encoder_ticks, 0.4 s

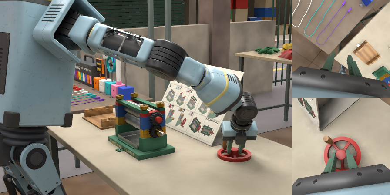R joints 62 74 -83 59 -45 51 -88, 418 -595 26, 32 38 -87, 75 -67 -1, 29. L joints 121 69 -98 113 100 -96 -121, 400 361 319, 0 0 -100, 26 -96 0, 38. Torso joints 501. Base. Camera -761 -1410 544, 67 71 -23, 73 -69 -2
2749,2891,1102,2717,1531,2632,1047,29,3424,2831,931,3329,3190,953,674,38,501,0,0,2048

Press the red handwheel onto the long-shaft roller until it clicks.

2785,2940,1084,2812,1451,2587,1197,0,3424,2831,931,3329,3190,953,673,38,501,0,0,2048
